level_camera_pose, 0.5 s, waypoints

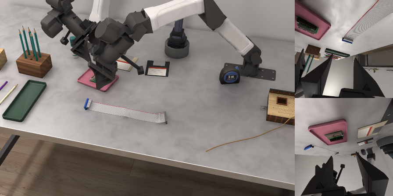R -202 916 1269, 68 65 -32, 45 -2 89, 67. L -165 906 1105, -69 73 -5, 6 -1 -100, 62. Camera 1808, 0 67 75, 100 0 0
R449729567568565468545498589067 L459727526431573495506499400062

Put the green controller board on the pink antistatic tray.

done
